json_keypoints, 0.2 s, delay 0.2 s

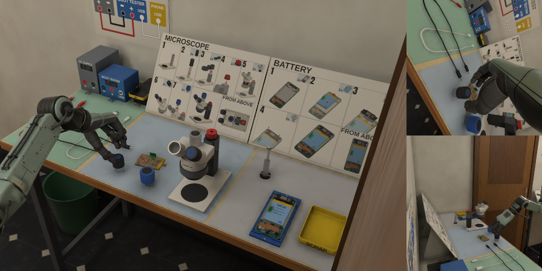R 522 110 77, 23 -41 -88, 87 50 0, 52, tips 19 21 149, 31 93 150, 8 92 149, -13 48 79. Base. Camera -84 -715 863, 63 50 -59, 63 -77 1
{"arm": {"points": [494.4, 159.4, 183.4, 490.9, 92.3, 77.6, 553.6, 128.3, 77.4], "thumb": [19.5, 21.2, 148.6], "index": [30.6, 93.0, 149.9], "middle": [8.2, 92.3, 149.5], "ring": [-13.5, 48.4, 79.1]}, "base": [0.0, 0.0, 0.000]}

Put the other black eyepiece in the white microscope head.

{"arm": {"points": [494.4, 158.8, 153.6, 491.0, 91.8, 47.6, 554.2, 128.2, 47.7], "thumb": [19.6, 19.7, 148.5], "index": [30.6, 92.3, 149.8], "middle": [8.1, 92.2, 150.4], "ring": [-13.5, 48.4, 80.4]}, "base": [-0.1, 0.0, 0.000]}
